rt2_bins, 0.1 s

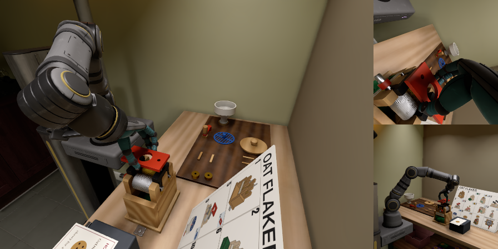R 399 -210 185, 23 3 -97, -1 100 3, 47, tips 13 10 105, 18 69 105, 4 70 105. Base. Camera 606 -464 453, -31 80 -51, 94 35 -2

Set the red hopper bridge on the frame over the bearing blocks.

0 128 128 127 129 126 128 153 128 128 128 128 128 128 128 128 128 128 128 128
